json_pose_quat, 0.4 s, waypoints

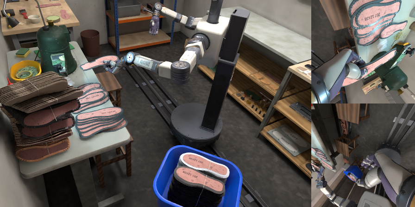R 534 -114 913, -41 91 2, 12 7 -99, 47, tips 15 16 125, 21 78 126, 5 78 125, -13 78 121, -28 80 109. L 553 505 913, 99 -9 5, -6 -14 99, 0, tips 15 -39 124, 20 -54 126, 4 -52 125, -13 -49 121, -28 -50 109. Base. Camera -250 1540 1706, 30 -70 -65, -90 -44 6
{"right": {"position": [0.534, -0.114, 0.913], "rotation": [0.706, -0.674, -0.195, 0.103], "gripper": 0.047, "thumb": [0.015, 0.016, 0.125], "index": [0.021, 0.078, 0.126], "middle": [0.005, 0.078, 0.125], "ring": [-0.013, 0.078, 0.121], "little": [-0.028, 0.080, 0.109]}, "left": {"position": [0.553, 0.505, 0.913], "rotation": [0.498, 0.542, 0.425, 0.527], "gripper": 0.000, "thumb": [0.015, -0.039, 0.124], "index": [0.020, -0.054, 0.126], "middle": [0.004, -0.052, 0.125], "ring": [-0.013, -0.049, 0.121], "little": [-0.028, -0.050, 0.109]}, "base": [0.000, 0.000, 0.000]}

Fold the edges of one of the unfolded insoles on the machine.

{"right": {"thumb": [0.015, 0.016, 0.124], "ring": [-0.013, 0.078, 0.122]}, "left": {"position": [0.576, 0.624, 0.915], "rotation": [0.399, 0.465, 0.517, 0.598], "thumb": [0.016, -0.050, 0.120], "index": [0.020, -0.047, 0.123], "middle": [0.004, -0.051, 0.124], "ring": [-0.012, -0.047, 0.121]}}
